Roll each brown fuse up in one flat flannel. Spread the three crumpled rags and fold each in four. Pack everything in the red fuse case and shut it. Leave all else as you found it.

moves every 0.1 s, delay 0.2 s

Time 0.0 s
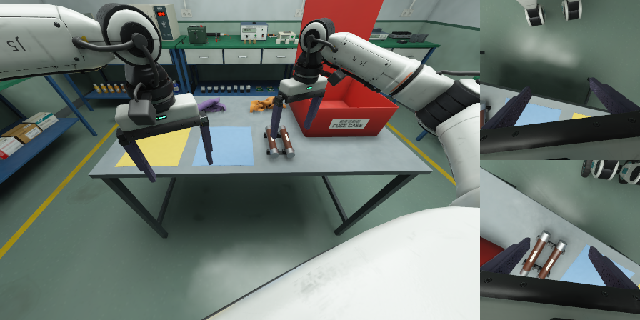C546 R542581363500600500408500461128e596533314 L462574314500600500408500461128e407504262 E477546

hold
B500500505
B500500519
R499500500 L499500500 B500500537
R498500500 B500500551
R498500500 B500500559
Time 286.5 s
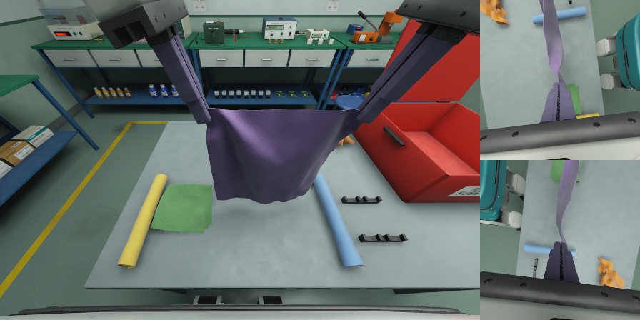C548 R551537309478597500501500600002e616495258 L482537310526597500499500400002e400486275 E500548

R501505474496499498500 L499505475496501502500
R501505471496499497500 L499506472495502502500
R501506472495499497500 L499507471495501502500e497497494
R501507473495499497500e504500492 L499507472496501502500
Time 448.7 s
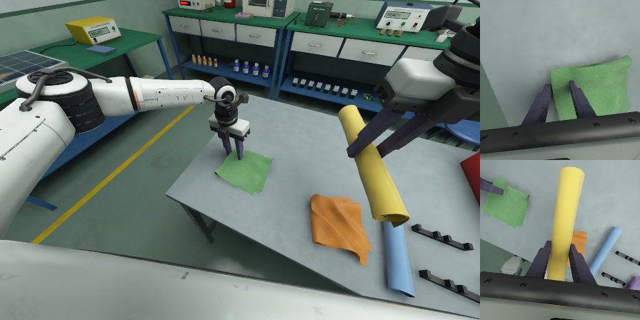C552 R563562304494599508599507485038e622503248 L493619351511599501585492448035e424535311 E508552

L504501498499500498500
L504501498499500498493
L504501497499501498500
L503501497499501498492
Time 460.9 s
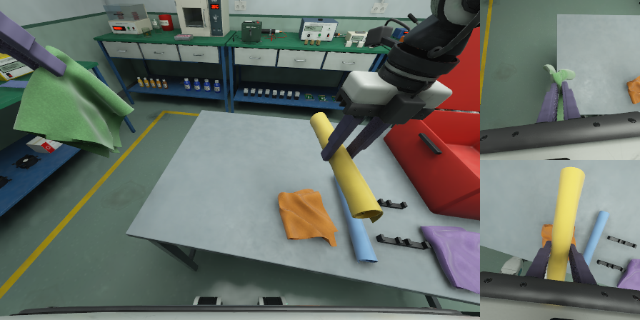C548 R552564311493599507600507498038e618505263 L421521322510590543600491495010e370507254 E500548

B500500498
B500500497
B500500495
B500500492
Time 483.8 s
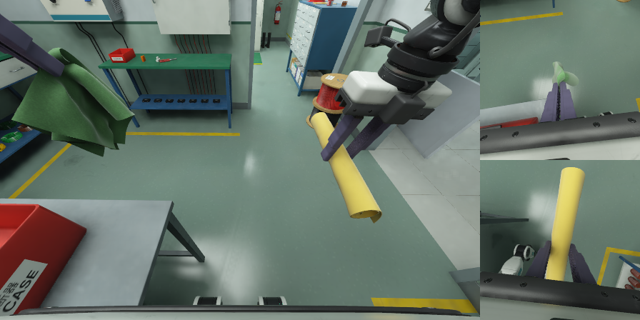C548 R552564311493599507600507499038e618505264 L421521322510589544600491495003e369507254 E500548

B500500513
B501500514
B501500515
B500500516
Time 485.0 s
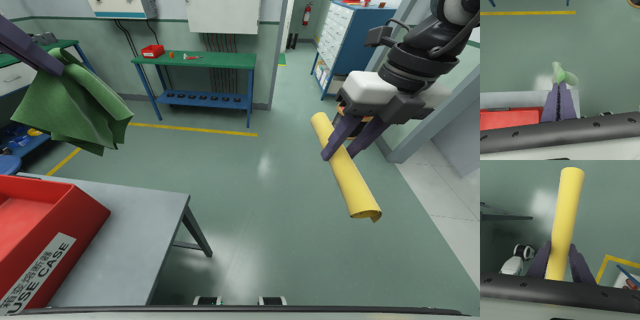C548 R552564311493600507600507499038e618505264 L421521322510589544599491495003e369508254 E500548

B500500504
B500500502
B500500502
B500500503
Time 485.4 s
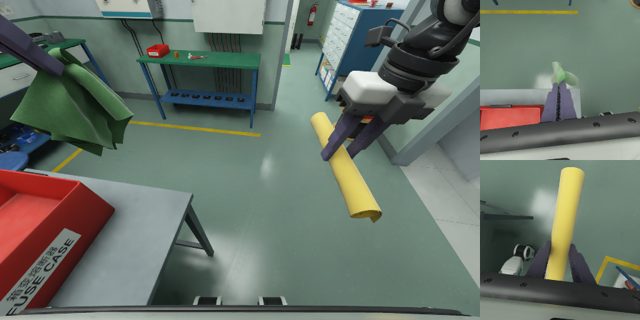C548 R552564311493599507600507499038e618505264 L421521322510589544599491495003e369508254 E500548

B500500506
B500500509
B500500511
B500500513
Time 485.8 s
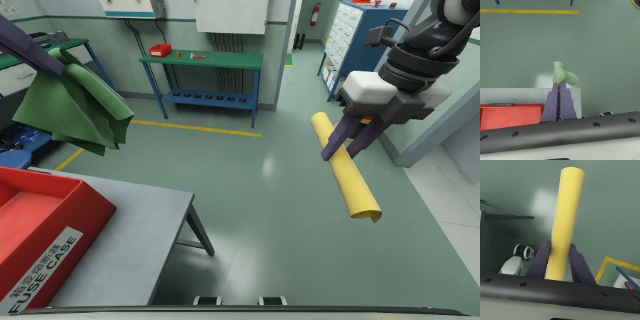C548 R552564311493599507600507499038e618505264 L421521322510589544600491495003e369507254 E500548

B500500514
B500500515
B500500516
B500500517
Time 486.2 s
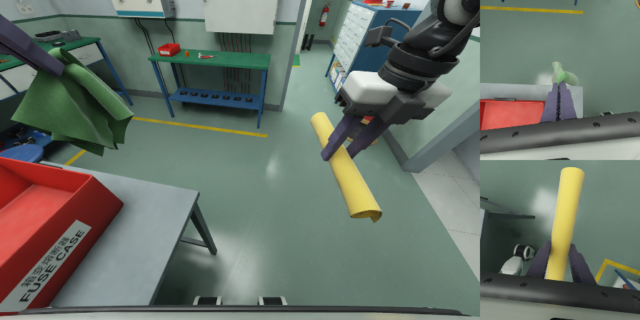C548 R552564311493599507600507498038e618505264 L421521322510589544599491495003e369507254 E500548

B500500516
B500500515
B500500515
B500500514
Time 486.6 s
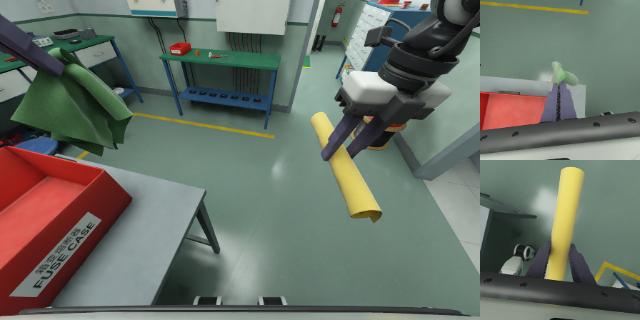C548 R552564311493600507600507498038e618505264 L421521322510589544599491495003e369508254 E500548

B500500511
B500500509
B500500507
B500500504
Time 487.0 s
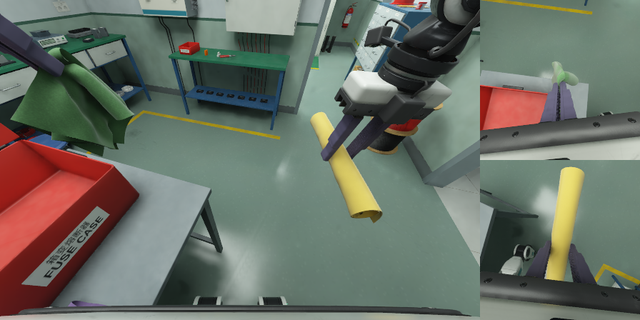C548 R552564311493600507600507498038e618505264 L421521322510589544599491495003e369508254 E500548

hold
B500500502
B500500504
B500500506
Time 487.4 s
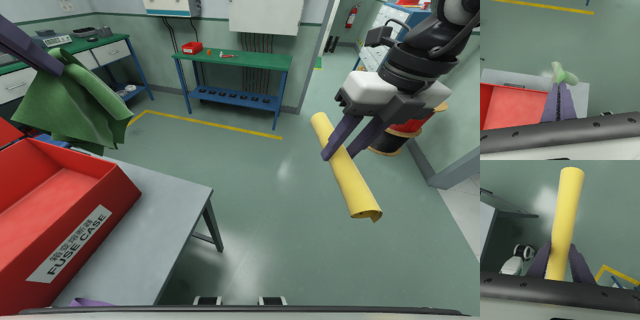C548 R552564311493599507600507498038e618505264 L421521322510589544600491495003e369507254 E500548

B500500509
B500500511
B500500513
B500500514
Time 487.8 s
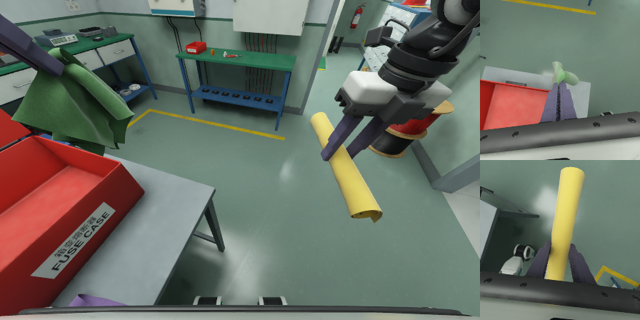C548 R552564311493599507600507498038e618505264 L421521322510589544599491495003e369507254 E500548

B500500516
B500500516
B500500516
B500500516
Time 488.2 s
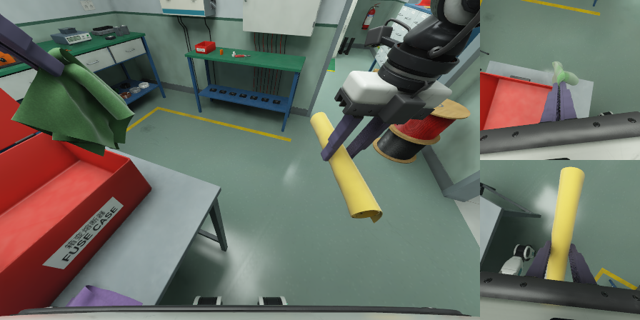C548 R552564311493600507600507498038e618505264 L421521322510589544599491495003e369507254 E500548

B500500516
B500500515
B500500513
B500500511
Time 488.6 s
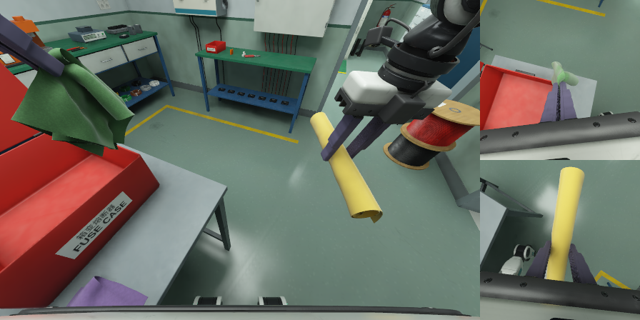C548 R552564311493600507600507498038e618505264 L421521322510589544599491495003e369508254 E500548

B500500509
B500500506
B500500504
hold
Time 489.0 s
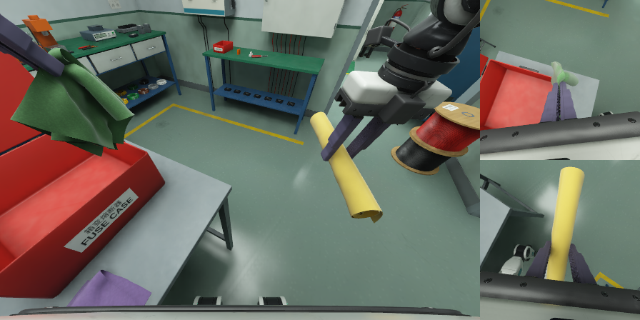C548 R552564311493600507600507498038e618505264 L421521322510589544599491495003e369508254 E500548

B500500502
B500500503
B500500506
B500500509
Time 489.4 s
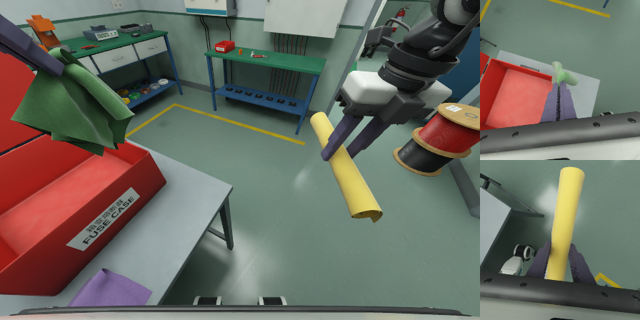C548 R552564311493599507600507498038e618505264 L421521322510589544600491495003e369507254 E500548

B500500512
B500500513
B500500514
B500500516
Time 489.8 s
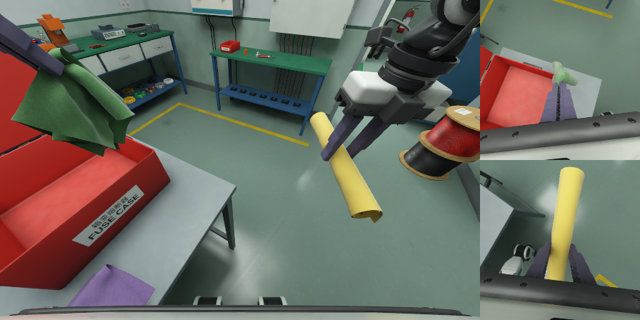C548 R552564311493599507600507498038e618505264 L421521322510589544599491495003e369507254 E500548

B500500517
B500500516
B500500516
B500500515
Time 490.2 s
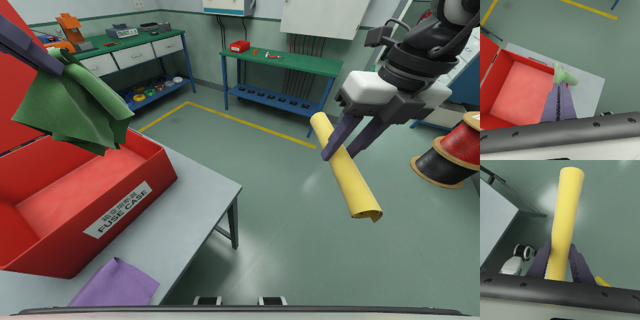C548 R552564311493600507600507498038e618505264 L421521322510589544599491495003e369508254 E500548

B500500514
B500500513
B500500511
B500500509
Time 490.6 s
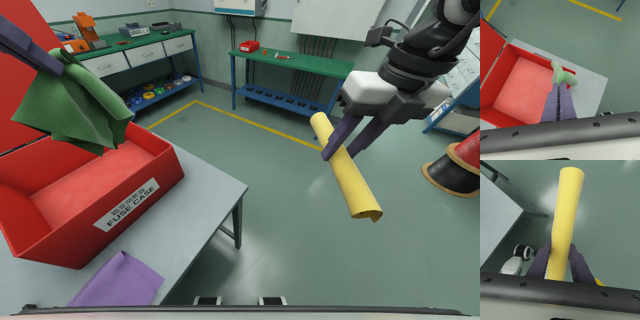C548 R552564311493600507600507498038e618505264 L421521322510589544599491495003e369508254 E500548

B500500506
B500500504
hold
B500500502
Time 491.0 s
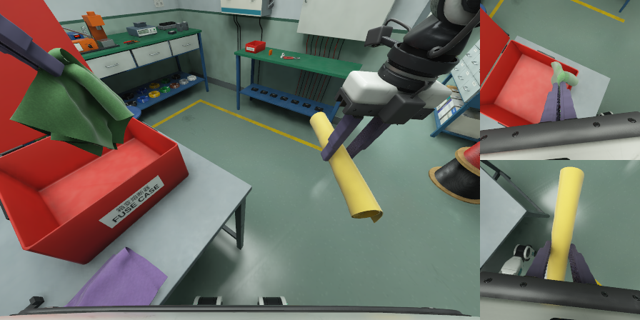C548 R552564311493599507600507498038e618505264 L421521322510589544599491495003e369508254 E500548

B500500504
B500500507
B500500509
B500500511
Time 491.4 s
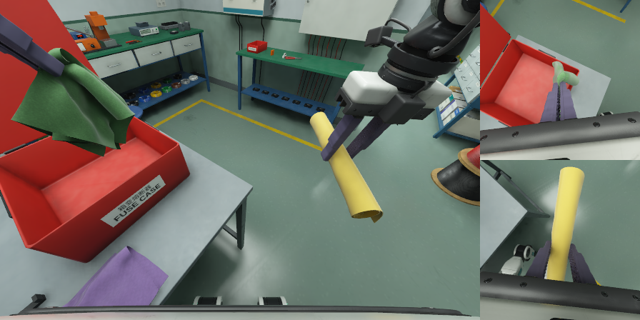C548 R552564311493599507600507498038e618505264 L421521322510589544600491495003e369507254 E500548

B500500513
B500500515
B500500516
B500500516
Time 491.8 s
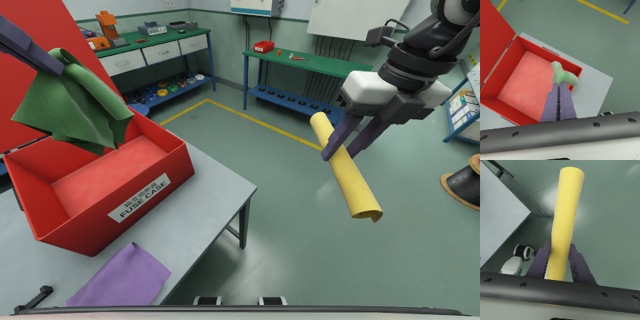C548 R552564311493599507600507498038e618505264 L421521322510589544599491495003e369507254 E500548

B500500516
B500500516
B500500516
B500500514
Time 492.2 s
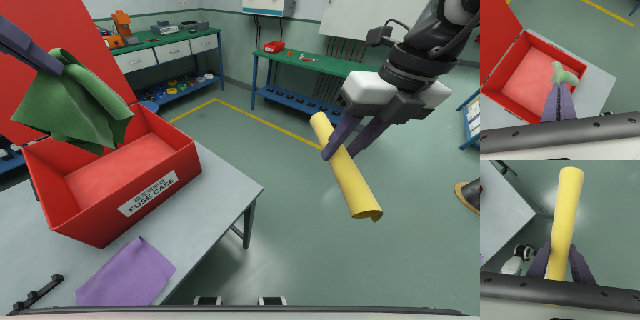C548 R552564311493600507600507498038e618505264 L421521322510589544599491495003e369508254 E500548

B500500512
B500500511
B500500509
B500500506
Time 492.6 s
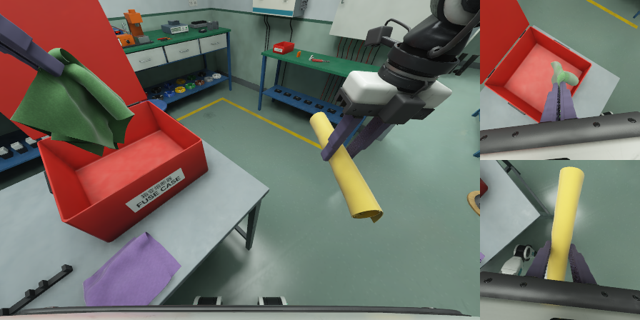C548 R552564311493600507600507498038e618505264 L421521322510589544599491495003e369508254 E500548

hold
B500500501
B500500502
B500500505
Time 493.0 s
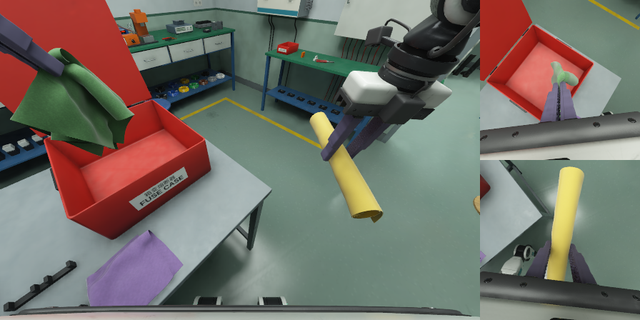C548 R552564311493599507600507498038e618505264 L421521322510589544599491495003e369508254 E500548

B500500508
B500500510
B500500512
B500500513
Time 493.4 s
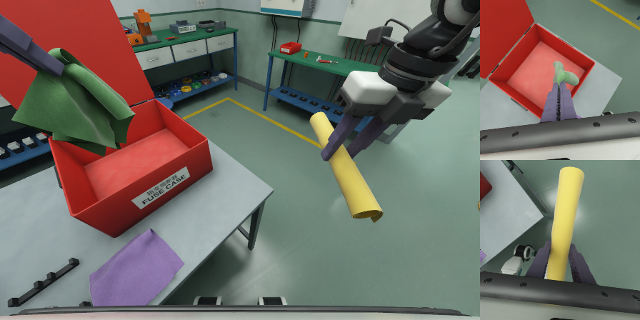C548 R552564311493599507600507498038e618505264 L421521322510589544599491495003e369507254 E500548

B500500515
B500500516
B500500516
B500500516
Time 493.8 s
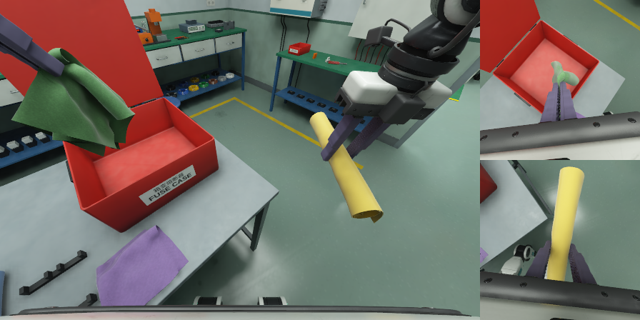C548 R552564311493599507600507498038e618505264 L421521322510589544599491495003e369507254 E500548

B500500516
B500500515
B500500514
B500500512
